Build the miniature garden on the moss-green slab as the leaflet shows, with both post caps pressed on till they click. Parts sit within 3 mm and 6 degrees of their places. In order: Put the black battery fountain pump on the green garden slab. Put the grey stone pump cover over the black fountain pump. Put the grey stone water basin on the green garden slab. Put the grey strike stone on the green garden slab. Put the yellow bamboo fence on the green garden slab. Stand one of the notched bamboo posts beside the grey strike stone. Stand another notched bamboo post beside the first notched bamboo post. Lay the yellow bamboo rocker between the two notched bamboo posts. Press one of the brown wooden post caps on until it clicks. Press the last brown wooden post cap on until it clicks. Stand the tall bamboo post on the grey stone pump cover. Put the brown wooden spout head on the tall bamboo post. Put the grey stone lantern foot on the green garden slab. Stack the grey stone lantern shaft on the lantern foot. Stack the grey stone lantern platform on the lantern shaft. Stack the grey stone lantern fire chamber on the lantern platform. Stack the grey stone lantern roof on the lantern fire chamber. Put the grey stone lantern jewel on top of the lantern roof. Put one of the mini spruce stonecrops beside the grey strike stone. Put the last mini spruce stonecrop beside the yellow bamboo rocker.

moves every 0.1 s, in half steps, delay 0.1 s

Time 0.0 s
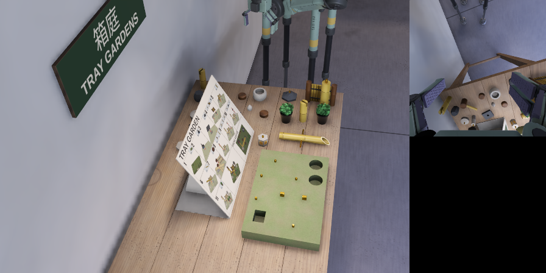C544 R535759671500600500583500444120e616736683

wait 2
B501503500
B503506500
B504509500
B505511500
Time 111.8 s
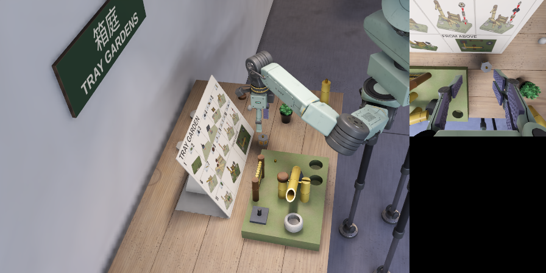C544 R524779551500600499526501597063e577735480

R477530620e425500576
R479528618501502502500e421522580
R475528621e421534585
R475532621e433524593
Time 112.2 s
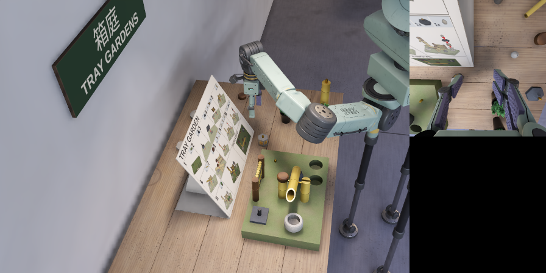C544 R520785577500600499526501596063e559738497

R475530621
R476528618
R477528617
R477528610
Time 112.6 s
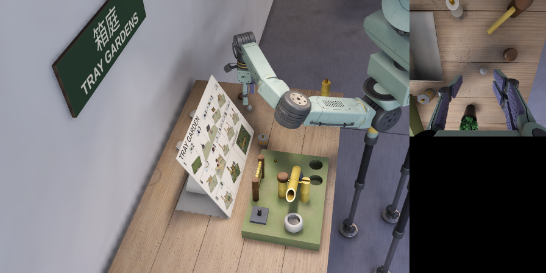C544 R516792604501600499527501596063e546741520

R481522589
R485516562
R490510533
R493502511
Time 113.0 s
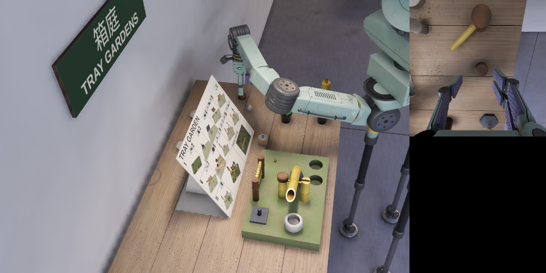C544 R512797624501600499527501596063e542744540

hold
R499500498
hold
hold
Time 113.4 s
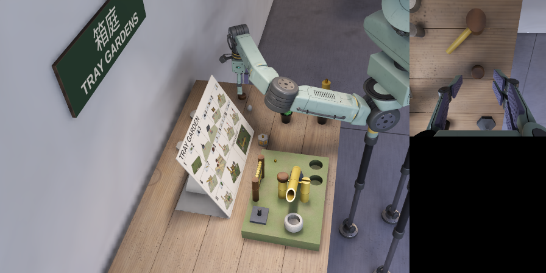C544 R512797625500600499527501596063e541745541

hold
R500512500500500500488
R500526500
R500540500
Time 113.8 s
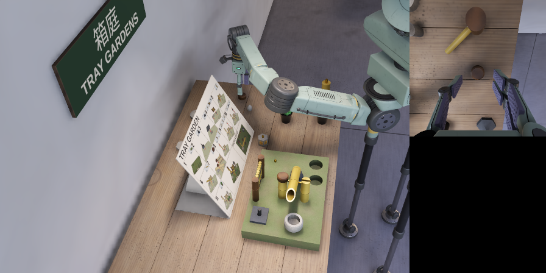C544 R512799625500600500527500596062e541745541

R499546498
R500538500
R502524499503500500460
R500512500503500500460
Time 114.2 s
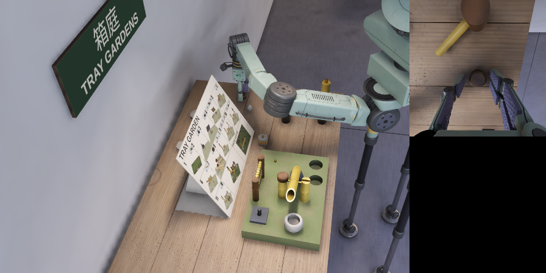C544 R512807625500600500527500596050e540749540

R500506500500500500460
R500502500500500500460
R500500500
hold
